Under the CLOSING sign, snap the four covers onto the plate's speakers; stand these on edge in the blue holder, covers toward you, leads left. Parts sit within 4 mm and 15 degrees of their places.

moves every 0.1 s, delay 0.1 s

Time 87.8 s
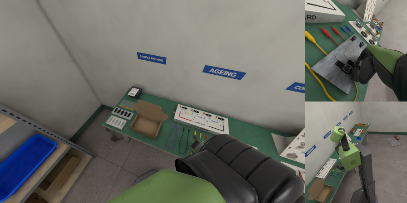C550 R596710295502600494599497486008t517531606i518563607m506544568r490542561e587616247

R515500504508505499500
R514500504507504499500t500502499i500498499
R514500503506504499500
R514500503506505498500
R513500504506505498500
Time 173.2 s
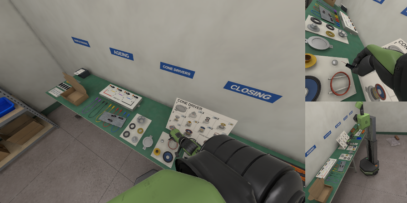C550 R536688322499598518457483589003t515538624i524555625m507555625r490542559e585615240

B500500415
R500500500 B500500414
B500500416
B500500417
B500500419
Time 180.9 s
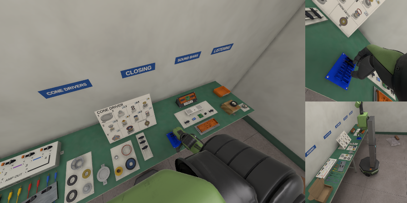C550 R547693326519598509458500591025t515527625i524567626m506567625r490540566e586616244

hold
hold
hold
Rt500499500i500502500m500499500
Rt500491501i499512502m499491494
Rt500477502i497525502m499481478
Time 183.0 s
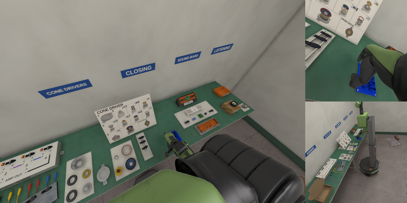C550 R524698316494600502474496597029t516516608i516575608m506544575r490540566e570623234

R474506488498506509500t500507498i501495498m500500498r500500499
R483504492499504506500t499500499i500498500m500500499r500500501
R492502496t500500499r500500501
Rt500500501m500500501
Rt501503500i501496499r500500499
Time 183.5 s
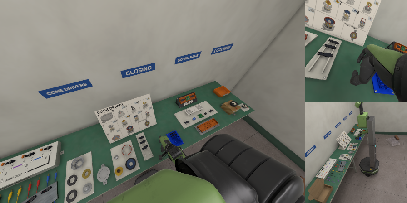C550 R514700312483598501482496598019t516523606i517569607m506543574r490540566e561625228

Rt501511497i502488495m500500498r500500497
Rt500503499i500497499m500500499r500500499 B500500504
Rt500498501i499505502m500500501r500500501 B500500517
Ri499507503 B500500535
B500500551
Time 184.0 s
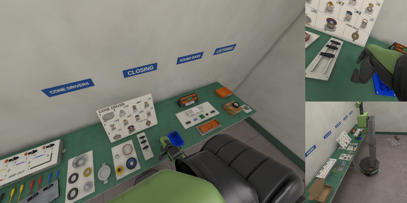C550 R514701312483598501482496598013t517527606i517567607m506543574r490540565e560625228

B500500561
R499500500 B500500565
R499500500 B500500563
B500500554
B500500542
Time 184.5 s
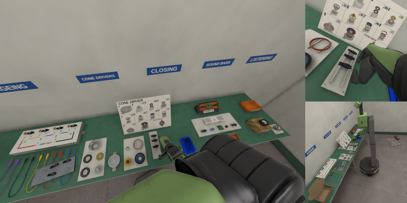C550 R514701312483598501482496598016t517525606i517568607m506543574r490540566e560625227

B500500525
hold
R501500499
hold
hold
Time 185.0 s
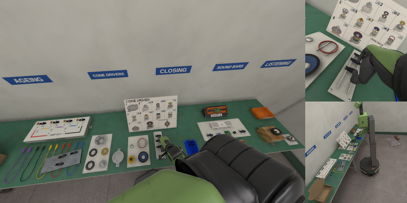C550 R514701312483598501482496598016t517525606i517568607m506543574r490540566e560625228

hold
hold
hold
hold
R500504500
R500507500
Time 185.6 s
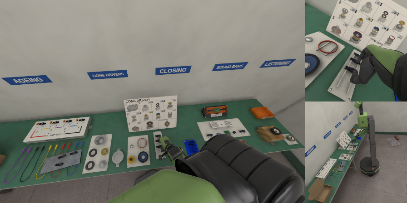C550 R514701311483598501482496598016t517525606i517568607m506543574r490540566e560625228

R500510501
R500512501
R500515500
R500516500
R500510500
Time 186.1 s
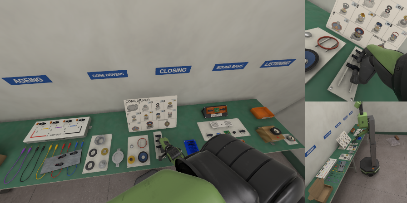C550 R514707312483598501482496598016t517525606i517568607m506543574r490540566e559627230

hold
hold
Rt500504500i500496500
Rt500510500i500495500
Ri500495500
Rt500502500i500495500
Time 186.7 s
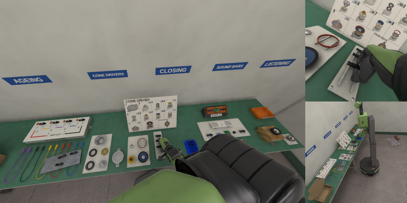C550 R514709312483598501482496598008t517531607i518565608m506543574r490540566e558627231

Rt500497500i500498500
Rt500496499i500498499m500500499r500500499
Rt501501498i501496498m500500497r500500497
Rm500500497
Rt500500501i500501501m500500501r500500501
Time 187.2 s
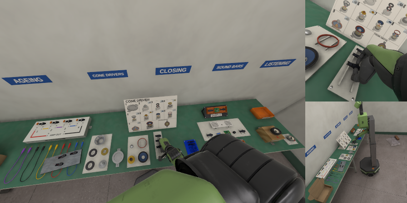C550 R514709312483598501482496598007t518530606i518561607m506543572r490541564e558627231

R500494500t500501500i500498500m500500502
R501488500499501501500t499502499i500497499m500500499r500500499
R507480501499503501500t500503499i500496499m500500497r500500497
R515476502499504501500m500500497
R530479504498505500500i501496498m500500497r500500497
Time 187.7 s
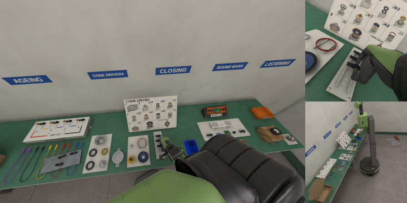C550 R516702312482598500485497599006t518531606i518561608m506543571r490540563e561626230

R545484506498506498500m500500497
R552486507499506498500m500500497r500501498
R551487508499506498500
R542489507499505499500
R531492505499503499500
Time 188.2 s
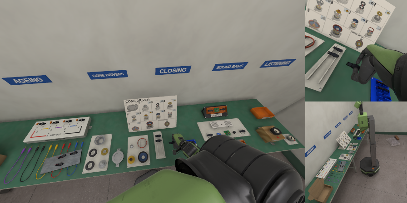C550 R540694315484599499495500600006t518531607i518561608m506543567r490541560e584615235

R517496504
R506499502500501500500
R501500501
hold
hold
hold
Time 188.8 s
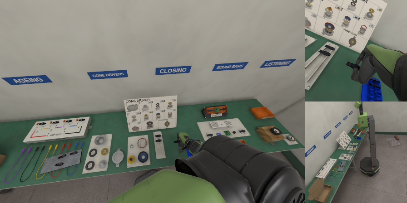C550 R547692316484599499497501600006t518531607i518561608m506543567r490541560e593609239

hold
B500500502
B500500508
B500500516
B500500525
B500500533
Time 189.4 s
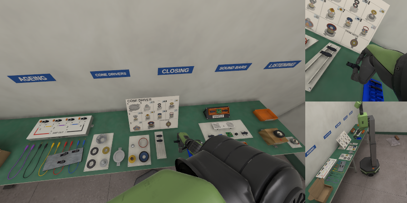C550 R547693316484599499497501600006t518531607i518561608m506543567r490541560e593609238

B500500540
R499500500 B500500547
B500500554
B500500560
B500500565
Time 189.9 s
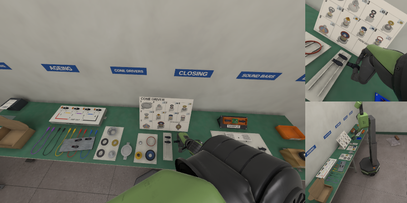C550 R547693316484599499497501600006t518531607i518561608m506543567r490541560e593610237

R499500500 B500500570
B500500575
B500500578
B500500581
B500500582
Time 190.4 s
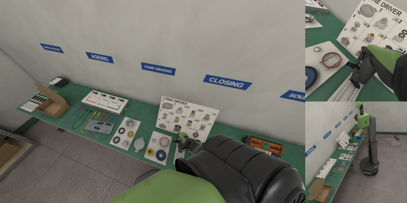C550 R546693316484599499497501600006t518531607i518561608m506543567r490541560e593610236

B500500583
R499499500 B500500583
B500500582
B500500581
R500500500 B500500578
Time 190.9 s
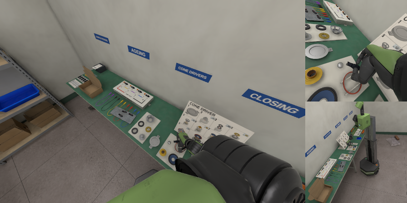C550 R546692316484599499497501600006t518531607i518561608m506543567r490541560e593610236

B500500575
B500500570
B500500566
B500500560
B500500554
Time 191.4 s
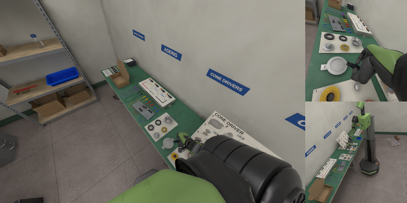C550 R546692316484599499497501600006t518531607i518561608m506543567r490541560e593610237

B500500547
R501500500 B500500540
B500500532
B500500524
B500500516
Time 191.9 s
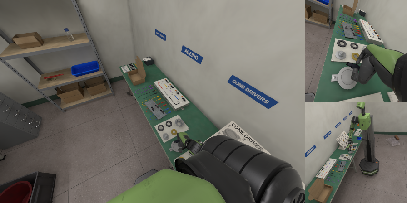C550 R547692316484599499497501600006t518531607i518561608m506543567r490541560e593610238

B500500507
B502500501
B507500499
R500500500 B514500500
B520500500
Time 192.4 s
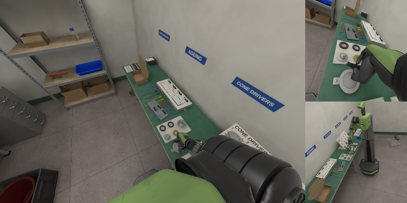C550 R546692317484599499497500600006t518531607i518561608m506543567r490541560e592610239

B527500500
B533500500
B539500500
B544500500
B549500500
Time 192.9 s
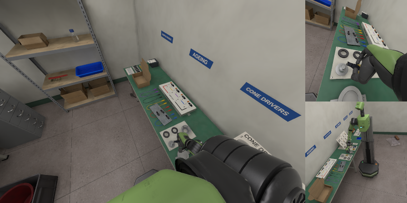C550 R547692316484599499497500600006t518531607i518561608m506543567r490541560e593609237

B553500500
B558500500
B562500500
B565500501
B568500501
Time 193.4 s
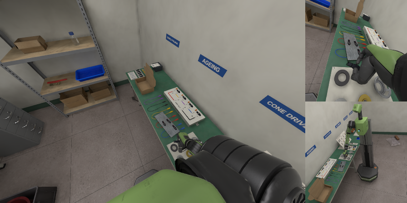C550 R547692316484599499497501600006t518531607i518561608m506543567r490541560e594609236

B570500500
Rt500504498i500497499m500501499r500500499 B572500500
B573500500
B573500500
B572500500
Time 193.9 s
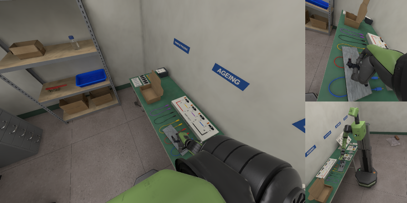C550 R547692316484599499497501600007t518531607i518561608m506544566r490541559e594609235

B572500501
B571500501
B569500500
B566500500
B564500500
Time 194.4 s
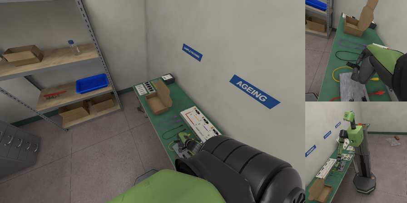C550 R547693316484599499497501600007t518531607i518561609m506544566r490541559e594609235

B560500500
B555500500
B551500501
B547500501
B541500500
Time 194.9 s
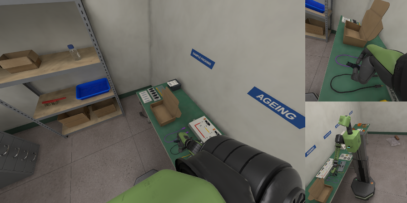C550 R547692316484599499497501600007t518531607i518561609m506544566r490541559e594609236

B536500500
B530500500
B523500500
B517500500
B510500500
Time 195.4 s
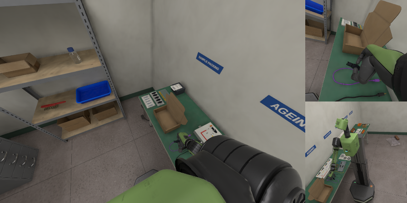C550 R547693316484599499497501600007t518531607i518561609m506544566r490541559e593609237

hold
B500500495
B500500486
B500500476
B500500466
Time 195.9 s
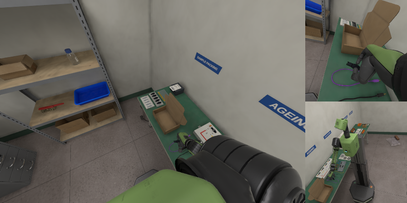C550 R547692316484599499497501600007t518531607i518561609m506544566r490541559e592609240

R501500500 B500500457
B500500449
B500500442
B500500436
B500500430
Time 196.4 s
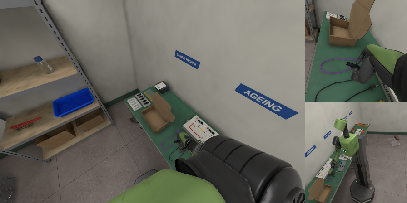C550 R547692316484599499497501600007t518531607i518561609m506544566r490541559e592609241

B500500426
B500500422
B500500420
B500500419
R500500500 B500500419
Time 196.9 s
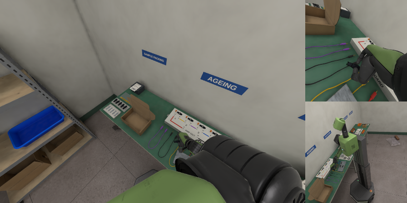C550 R547692316484599499497501600007t518531607i518561609m506544566r490541559e592609242

B500500420
B500500423
B500500427
B500500432
B500500439
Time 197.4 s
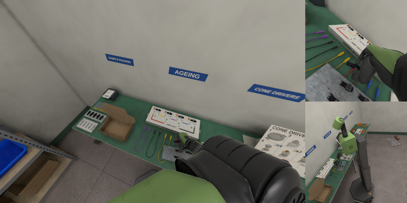C550 R547693316484599499497501600007t518531607i518561609m506544566r490541559e592609241

B500500445
B500500453
B500500462
B500500471
R499500501 B500500480
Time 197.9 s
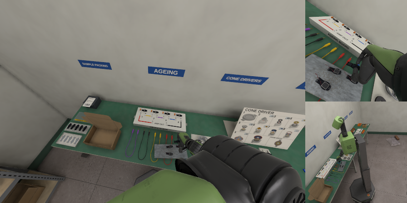C550 R547693316484599499497501600007t518531607i518561609m506544566r490541559e593609240

B500500490
R499500500t499503498i501496498
hold
hold
hold
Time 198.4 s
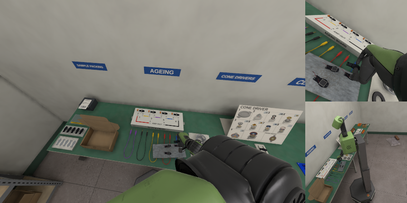C550 R547693316484599499497501600006t517531607i518561609m506544566r490541559e593609239

hold
hold
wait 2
R503509498500501501500
R506518495501501503500
R508522494501501503500
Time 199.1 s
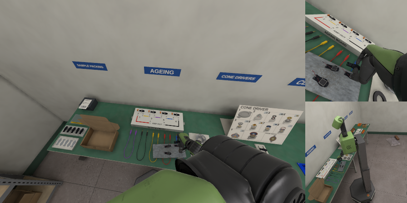C550 R548695315483599499498501600006t517532607i518561609m506544566r490541559e592610239

R507519495501501503500
R504512497
R502505499
hold
R500500500
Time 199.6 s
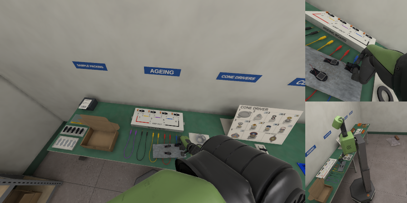C550 R550702314480598501499499600006t517532607i518561609m506544566r490541559e590612237

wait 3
R499509498501501503500
R499518496502502506500
R500517499502502504500
R500511503501501500500
hold
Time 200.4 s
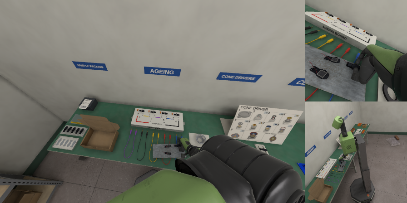C550 R550707313474597503501497600006t517532607i518561609m506544566r490541559e586614237

R500500501
Rt501502499
hold
hold
Rt500501499i500498499
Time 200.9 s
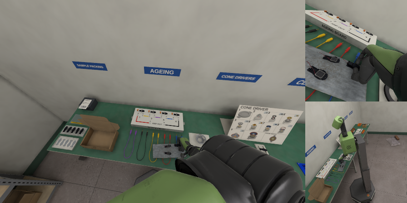C550 R550708314475597503501497600006t518532606i518561608m506544566r490541559e585615237

Rt499500500i500501500
Rt500498500i500502500
Rt500497500i500503500
Rt499493500i499507500m500500502r500500502
Rt499495500m500499505r500499504
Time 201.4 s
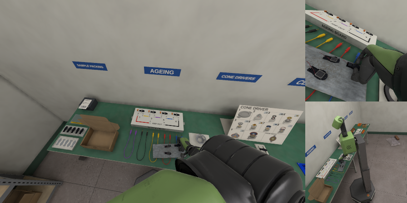C550 R550708314475597503501497600009t518530606i518563608m506544566r490541559e585615237

Rm500500506r500499505
Ri500501499m500500505r500499504
Rm500500503r500500503
Rm500500502
hold
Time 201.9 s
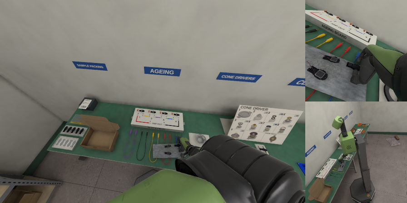C550 R550708314475597503501497600016t517525606i517569607m506544573r490540565e585615237

hold
R500495499500500501500
R500486499500500502500
R495480502
R486479505500500501500
R476481508
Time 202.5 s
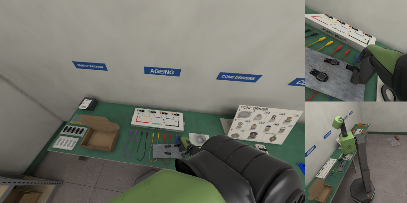C550 R549703314474596503501497600017t517525606i517569607m506544574r490540566e588612237

R468485509500500499500
R467489510
R473491508500500499500
R483494505
hold
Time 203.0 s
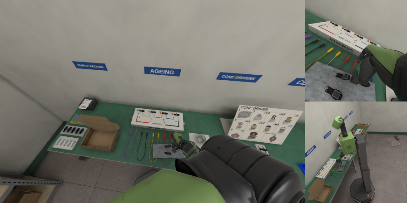C550 R535696319475597503502497600017t517525606i517569607m506544574r490540566e582618236

hold
R500500499
hold
Rt501500501i500501502m500500501
Rt501494509i499508511m499501512
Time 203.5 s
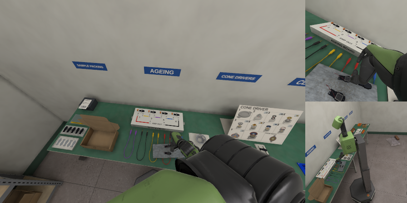C550 R533695319475597503501497600017t517525606i517569607m506544574r490540566e580618236

Rt501482517i501522517m498514535
Rt500471515i504529513m499537546
Rt498471507i506525505m501557536
Ri505511500m502546515
Ri503505499m502527501
